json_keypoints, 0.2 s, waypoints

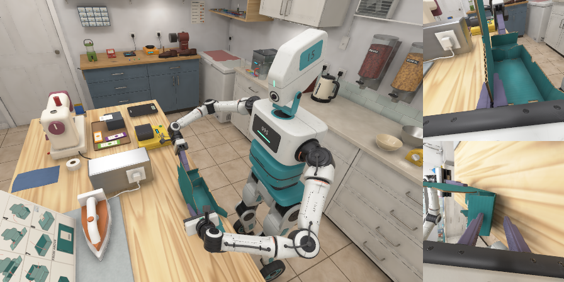R 475 -154 50, -2 83 -55, 1 -55 -83, 50. L 528 71 60, 2 -91 -42, -100 -2 -1, 2. Base. Camera 704 656 874, -33 -73 -59, -92 38 4
{"right": {"points": [477.6, -253.7, 116.1, 475.2, -134.4, 78.7, 475.7, -173.3, 20.4]}, "left": {"points": [525.7, 180.2, 110.7, 517.0, 71.1, 60.1, 539.5, 71.5, 60.4]}, "base": [0.0, 0.0, 0.000]}

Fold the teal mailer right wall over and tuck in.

{"right": {"points": [477.3, -208.2, 131.5, 474.6, -89.5, 92.3, 475.5, -129.3, 34.5]}, "left": {"points": [525.6, 180.0, 109.3, 518.2, 70.8, 58.9, 538.2, 71.3, 59.1]}}
